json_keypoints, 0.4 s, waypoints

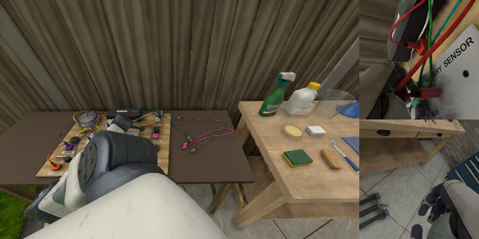R 392 -474 1091, 0 0 -100, 100 0 0, 6, tips 18 32 106, 18 62 108, 7 44 74, -10 40 66, -22 39 59. L 43 687 853, -53 15 -83, -28 -96 1, 4, tips 17 -34 107, 18 -61 107, 6 -44 74, -10 -40 66, -22 -39 59. Base. Head 58 43. Camera 92 66 1447, 38 62 -69, 85 -52 0
{"right": {"points": [392.1, -474.0, 1210.6, 378.3, -473.9, 1090.6, 404.8, -474.0, 1090.5], "thumb": [18.1, 31.5, 106.2], "index": [18.2, 62.4, 107.9], "middle": [6.6, 43.5, 73.9], "ring": [-9.8, 40.3, 66.0], "little": [-21.5, 39.5, 59.4]}, "left": {"points": [106.6, 669.4, 952.8, 39.4, 675.9, 852.8, 46.0, 698.5, 852.6], "thumb": [17.2, -33.9, 107.0], "index": [18.0, -61.2, 107.4], "middle": [6.4, -43.7, 74.3], "ring": [-10.0, -40.2, 65.8], "little": [-21.6, -38.8, 59.4]}, "base": [0.0, 0.0, 0.000], "head": [1.020, 0.759]}

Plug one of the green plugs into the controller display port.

{"right": {"points": [392.6, -470.7, 1212.3, 378.4, -470.7, 1092.3, 405.8, -470.7, 1092.2], "thumb": [18.0, 31.3, 106.3], "index": [18.2, 62.0, 107.4], "middle": [6.6, 43.9, 73.6], "ring": [-9.8, 40.2, 65.6], "little": [-21.5, 39.5, 59.2]}, "left": {"points": [105.0, 671.1, 944.4, 37.1, 676.7, 845.1, 42.9, 696.4, 844.4], "thumb": [18.6, -43.3, 101.0], "index": [19.7, -51.3, 102.7], "middle": [6.4, -43.7, 71.8], "ring": [-10.0, -40.2, 63.8], "little": [-20.6, -38.8, 57.4]}, "base": [0.1, -0.1, -0.001], "head": [1.018, 0.759]}
